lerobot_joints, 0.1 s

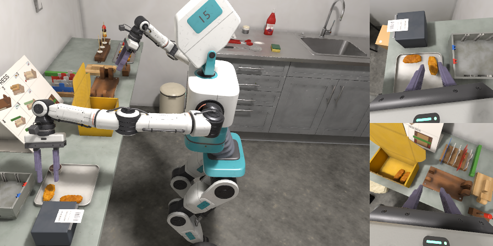R joints 76 57 -38 106 -100 103 22, 518 -301 1050, 47 16 -87, 32 -95 0, 57. L joints 96 17 -102 26 -106 100 106, 629 412 922, -8 48 -88, 98 17 1, 45. Torso joints 283. Base. Camera 171 1138 1750, -2 -81 -59, -100 -3 8
{"right_j1.pos": 75.5, "right_j2.pos": 57.1, "right_j3.pos": -37.7, "right_j4.pos": 106.4, "right_j5.pos": -100.2, "right_j6.pos": 103.2, "right_j7.pos": 21.9, "right_grip.pos": 45, "left_j1.pos": 96.4, "left_j2.pos": 17.2, "left_j3.pos": -101.6, "left_j4.pos": 26.2, "left_j5.pos": -106.3, "left_j6.pos": 99.7, "left_j7.pos": 105.8, "left_grip.pos": 35, "t1.pos": 283.4, "forward.pos": 0.0, "left.pos": 0.0, "turn_left.pos": 0.0}

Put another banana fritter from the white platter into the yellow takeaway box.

{"right_j1.pos": 75.5, "right_j2.pos": 57.1, "right_j3.pos": -37.7, "right_j4.pos": 106.4, "right_j5.pos": -100.2, "right_j6.pos": 103.2, "right_j7.pos": 21.9, "right_grip.pos": 45, "left_j1.pos": 94.9, "left_j2.pos": 17.1, "left_j3.pos": -101.6, "left_j4.pos": 25.2, "left_j5.pos": -106.4, "left_j6.pos": 98.3, "left_j7.pos": 106.0, "left_grip.pos": 35, "t1.pos": 283.4, "forward.pos": 0.0, "left.pos": 0.0, "turn_left.pos": 0.0}
